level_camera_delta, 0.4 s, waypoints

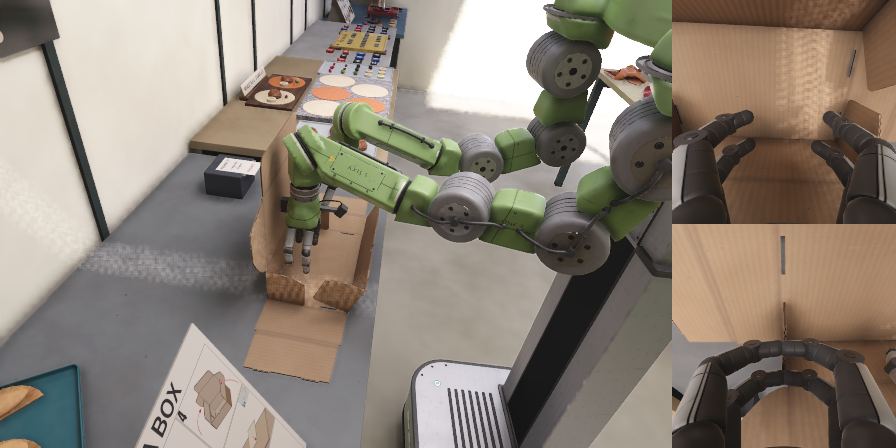R -12 619 944, -31 95 5, -16 0 -99, 0, tips 19 -6 128, 18 3 128, -18 5 130, -18 -5 130. L -33 627 764, 0 100 0, -15 0 -99, 76, tips 18 51 147, 18 -41 144, -18 -42 144, -18 41 143. Base. Camera 697, 4 58 81, 100 -7 0

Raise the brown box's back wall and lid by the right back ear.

R499505501500500500500t500515490i500476482m500475480r500525480 L504468494500501500474t500485489i500511487m500511487r500489488
